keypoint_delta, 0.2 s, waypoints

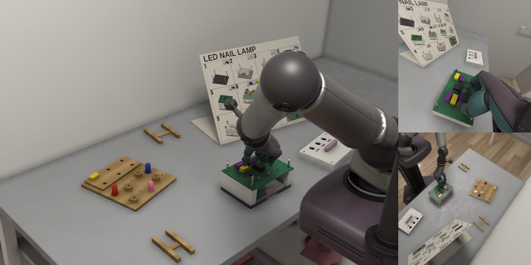R 170 769 1222, -26 91 31, 77 0 63, 13, tips 15 27 125, 15 66 126, 7 44 64, -10 42 57, -22 41 52. Base. Camera 891, 2 49 87, 100 -3 0

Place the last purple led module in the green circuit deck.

R504506500510500508490500492t501506499i501493499m500500501r500500501l500499501 B500500500
